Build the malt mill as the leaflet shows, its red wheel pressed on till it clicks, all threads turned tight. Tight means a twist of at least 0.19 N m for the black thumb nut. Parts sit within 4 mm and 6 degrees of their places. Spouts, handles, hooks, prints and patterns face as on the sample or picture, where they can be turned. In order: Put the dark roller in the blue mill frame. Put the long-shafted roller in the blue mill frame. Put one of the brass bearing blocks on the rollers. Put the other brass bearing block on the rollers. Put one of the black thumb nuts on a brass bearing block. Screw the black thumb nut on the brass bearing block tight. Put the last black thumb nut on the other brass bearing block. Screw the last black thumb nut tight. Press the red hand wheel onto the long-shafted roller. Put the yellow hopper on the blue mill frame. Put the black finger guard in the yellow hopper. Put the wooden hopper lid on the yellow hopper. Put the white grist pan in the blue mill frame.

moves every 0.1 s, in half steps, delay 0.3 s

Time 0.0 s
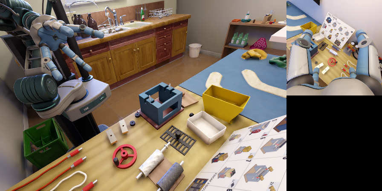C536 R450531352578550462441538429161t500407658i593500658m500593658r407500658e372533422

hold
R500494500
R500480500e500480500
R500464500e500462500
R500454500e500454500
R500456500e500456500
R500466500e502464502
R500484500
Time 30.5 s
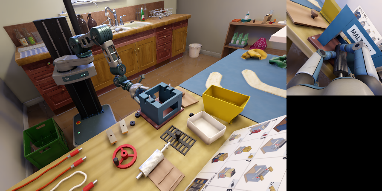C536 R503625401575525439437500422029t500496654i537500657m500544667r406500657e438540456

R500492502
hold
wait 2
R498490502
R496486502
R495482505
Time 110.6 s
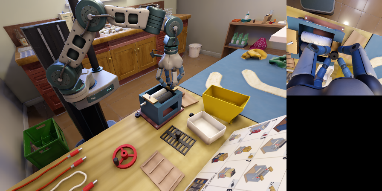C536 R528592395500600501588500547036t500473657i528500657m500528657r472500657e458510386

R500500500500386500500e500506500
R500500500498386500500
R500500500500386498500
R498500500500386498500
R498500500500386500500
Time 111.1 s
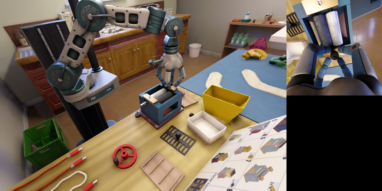C536 R528592395499600501515499599036t500473657i528500657m500528657r472500657e458510386

R500498500500386500500e500506500
R500498500500384500500
R500500500500384498500
R500500500500394498500
R500500500500432500500
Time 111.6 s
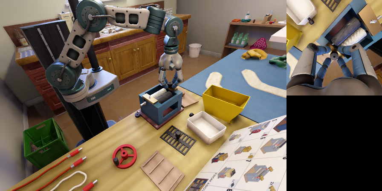C536 R528592395499600500422499563036t500473657i528500657m500528657r472500657e458511386

R500500500500474500500
R500500500
hold
hold
R500500500500504500500t500504500i496500500m500495500r505500500
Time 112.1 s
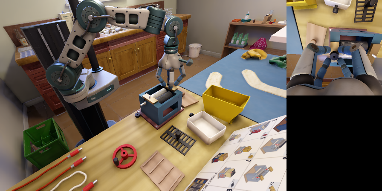C536 R528592395500600500400500505036t500473657i528500657m500528657r472500657e458510386

R500500500500508500500
R500500500500514500500i496500500r505500500
R500500498500526500500t500504500i496500500m500495500r505500500
R500500500500558500500i496500500m500495500r505500500
R500500500500592500500t500504500i496500500m500495500r505500500e502504500
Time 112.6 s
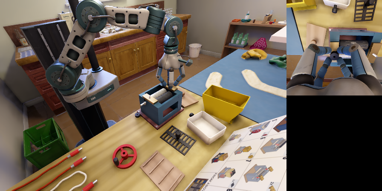C536 R528592395500600500401500511028t500476657i524500657m500524657r476500657e458510386

R500500500500610500500t500499500i496500500m500501499r500500499
R500500500500614500500t500503499i495500498m500494497r506500497
R500500500500616500500t500510495i484500492m500482491r518500491
R502500500500616500500t500517491i475500485m500472485r528500484e500502500
R502498500500614500500t500518490i472500483m500470483r530500482
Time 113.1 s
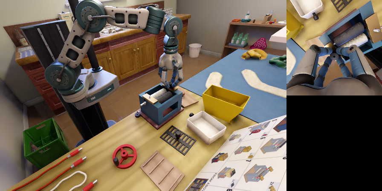C536 R527592395500600500438500578025t500478657i521500658m500522657r478500658e458510386

R500498498500614500500m500471483
R500498498500614500500
R500498498500616500500
R502498500500616502500e504502500
R500498500500614502500
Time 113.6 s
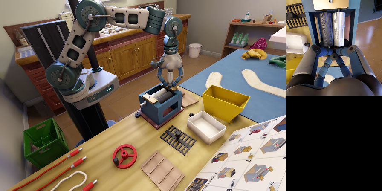C536 R527592395500600500546500589020t500481656i520500657m500519657r481500657e458510386

R500498500500614500500
R500498500500614500500e496500498
R500498498500614500500
R500498498500616500500
R500498500500616500500
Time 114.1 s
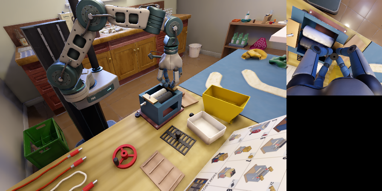C536 R527592395500600500599500515020t500480656i520500657m500519657r481500657e458510386

R500496500500614500500e500500500
R500496498500614500500
R500498498500614500500
R500498498500616500500
R500496498500616500500
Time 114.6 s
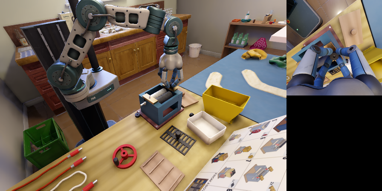C536 R527592395500600500563500422020t500480656i520500657m500519657r481500657e458509386

R500496500500614500500e496504498
R500496500500614500500
R500496500500614500500
R500496500500614500500
R500496498500616498500
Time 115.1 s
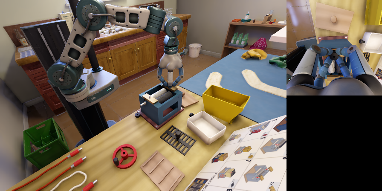C536 R527592395500600500465500406020t500480656i519500657m500519657r481500657e458509386

R500496498500608498500
R500496500500568500500
R500496500500526500500
hold
hold
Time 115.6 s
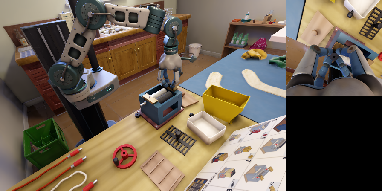C536 R527592395500600500404500471020t500481656i519500657m500519657r481500657e458508386

R500496498500496500500t500513494i478500488m500478488r522500488
R500496498500492500500t500504498i492500497m500492497r508500497
R500496500500486500500t500499500i501500500m500501500r499500500
R500496500500474500500t500497500i503500500m500503500r497500500
R500496500500440500500t500495499i505500499m500505499r495500499e496506498
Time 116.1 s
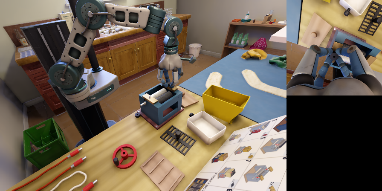C536 R527592395500600500405500469022t500480656i520500657m500520657r480500658e458508386

R500498500500406500500t500494500i507500499m500506499r494500499
R500500498500390500500t500496501i505500500m500505500
R500502500500386500500t500498501r497500500
R500500500500386500500t500499501i501500501
R500500500500386500500
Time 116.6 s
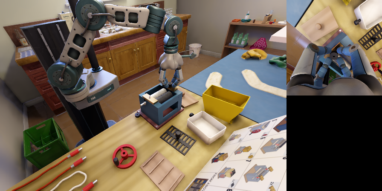C536 R528591395500600500439500421034t500473656i527500657m500527657r473500657e458509386

R500500500500386500500e496508498
R500500500500386500500
R498500500500384500500
R500500500500384500500
R500500500500386500500
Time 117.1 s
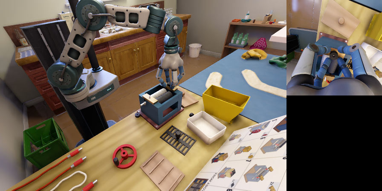C536 R528591395500600500537500407037t500472657i528500658m500528657r472500657e458509386

R500500500500386500500
R500500500500386500500
R500500500500386500500e498508498
R500500500500386500500
R498500500500386500500
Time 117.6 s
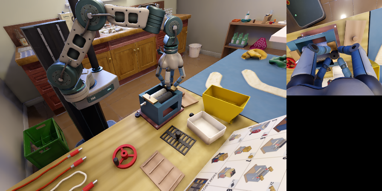C536 R528592395500600500599500486037t500472657i528500658m500528657r472500657e458509386

R500498500500386500500
R500500500500386500500
R500500500500384500500
R500500500500384500500
R500500500500386498500e500504500
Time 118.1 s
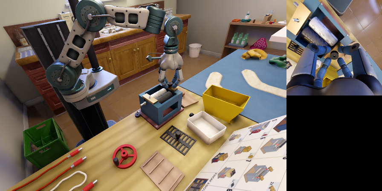C536 R527592395500600501562500578037t500472657i528500658m500528657r472500657e458510386

R500500500500386498500
R500498500500386498500
R500498500498386500500
R500500500498386500500e498504502
R500500500500386500500
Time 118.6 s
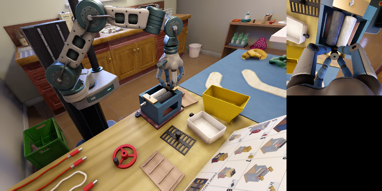C536 R528592395500600501463499593037t500472657i528500658m500528657r472500657e458510386

R498500500500386500500
R500500500500392500500
R500500500500432500500
R500500500500474500500
hold
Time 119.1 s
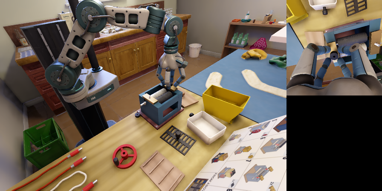C536 R528592395500600500401500510037t500472657i528500658m500528657r472500657e458510386

R500500500
hold
R500500498500502500500t500505500i495500500m500495500r504500500
R500500500500506500500
R500500500500512500500t500505500i495500500
R500500500500516500500t500505500i495500500m500495500r504500500
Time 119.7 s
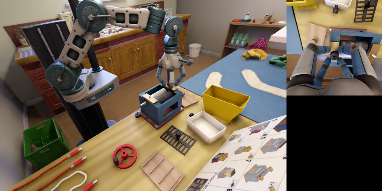C536 R528592395500600500400500506036t500473657i528500658m500528657r472500657e458510386

R500500500500540500500t500505500i495500500m500495500r504500500e496506498
R500498500500578500500t500505500i495500500m500495500r504500500
R498500500500604500500t500500499i499500500m500500499r501500501
R500500500500612500500t500508496i489500494m500488494r510500495
R500500500500614500500t500515491i478500487m500477487r521500488
